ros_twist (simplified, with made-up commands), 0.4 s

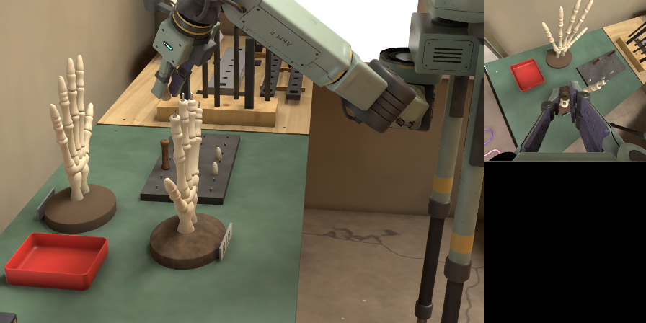R 657 378 1144, 41 -43 -80, -47 -85 22, 14. Base. Camera 386 1456 1491, 12 -91 -40, -99 -14 1

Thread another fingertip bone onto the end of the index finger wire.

twist: {linear: {x: -0.027, y: 0.016, z: -0.011}, angular: {x: 0.00, y: 0.00, z: 0.00}}
gripper: {position: 0.008}
cmd_vel: {linear: {x: 0.000, y: 0.000}, angular: {z: 0.000}}
